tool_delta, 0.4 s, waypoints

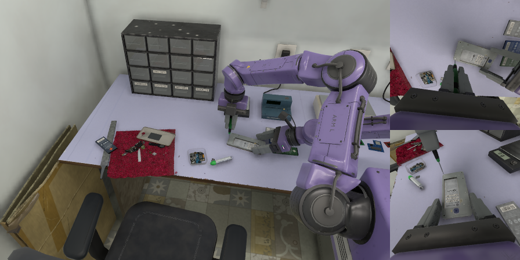R 242 736 740, -77 56 31, 37 0 93, 68. L 131 654 756, 0 100 0, 96 0 -29, 13. Camera 756, 0 67 74, 100 0 0

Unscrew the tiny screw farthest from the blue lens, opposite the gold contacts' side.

R500500500500500500491 L500500500500500613488
